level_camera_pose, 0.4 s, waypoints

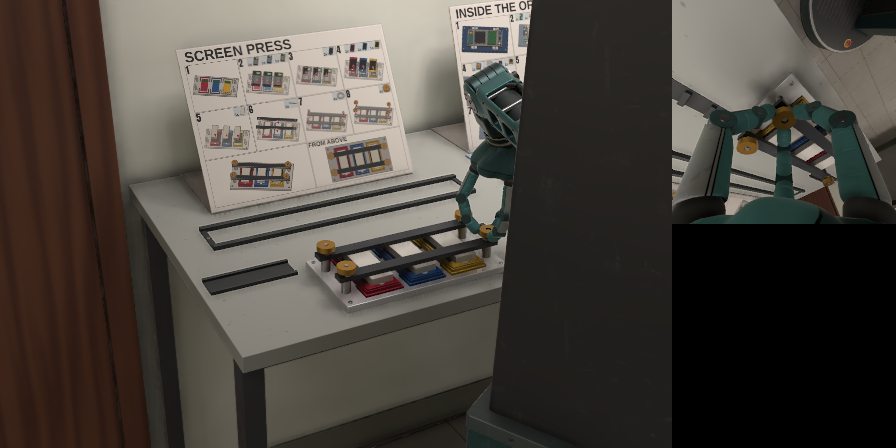R 250 673 1274, -13 98 -12, -72 -17 -68, 24, tips 0 -20 152, 18 10 151, -17 10 151. Base. Camera 1596, 0 46 89, 100 -1 0
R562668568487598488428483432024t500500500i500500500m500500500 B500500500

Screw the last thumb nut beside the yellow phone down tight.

R562668568482598503402482512009t500515493i482489490m518490490
